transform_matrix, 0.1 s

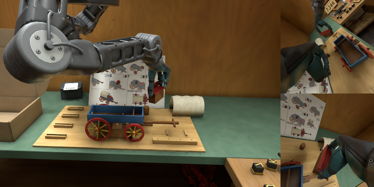R 271 -11 1023, 1 5 -100, 36 93 5, 80, tips 14 0 125, 24 96 127, 7 94 125, -10 42 56. L -13 -28 1073, -4 17 -98, -98 -22 1, 0, tips 16 -40 106, 20 -51 107, 7 -44 68, -10 -41 60. Base. Camera 372 -778 1308, -20 91 -37, 97 23 3
right matrix: -0.931 0.364 0.011 0.271 0.364 0.930 0.052 -0.011 0.009 0.052 -0.999 1.023; gripper: 0.080; thumb: 0.014 0.000 0.125; index: 0.024 0.096 0.127; middle: 0.007 0.094 0.125; ring: -0.010 0.042 0.056
left matrix: 0.214 -0.976 -0.044 -0.013 -0.961 -0.219 0.168 -0.028 -0.174 0.007 -0.985 1.073; gripper: 0.000; thumb: 0.016 -0.040 0.106; index: 0.020 -0.051 0.107; middle: 0.007 -0.044 0.068; ring: -0.010 -0.041 0.060
base: 0.000 0.000 0.000

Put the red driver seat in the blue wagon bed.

right matrix: -0.979 0.205 -0.003 0.253 0.205 0.977 0.065 -0.025 0.017 0.063 -0.998 1.023; gripper: 0.065; thumb: 0.015 0.015 0.126; index: 0.024 0.095 0.128; middle: 0.007 0.083 0.124
left matrix: 0.215 -0.976 -0.045 -0.013 -0.961 -0.219 0.169 -0.028 -0.174 0.007 -0.985 1.073; thumb: 0.018 -0.042 0.105; index: 0.020 -0.049 0.106
